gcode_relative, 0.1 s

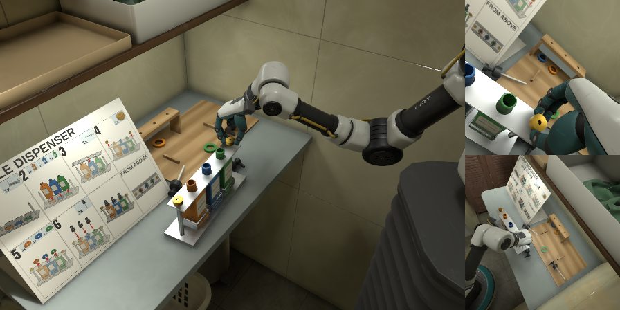R 503 -368 144, 0 3 -100, 93 -36 -1, 19, tips 15 31 124, 23 65 125, 7 64 125, -10 43 56, -22 42 51. Base. Camera 431 511 808, 6 -77 -63, -100 -8 0

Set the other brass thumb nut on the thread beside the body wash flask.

G91 G1 X0.0 Y0.0 Z0.0 A0.0 B0.0 C0.0 S5.0
M100 (thumb) -1.0 -9.1 2.5
M100 (index) 0.8 4.6 0.9
M100 (middle) 0.1 4.5 1.9
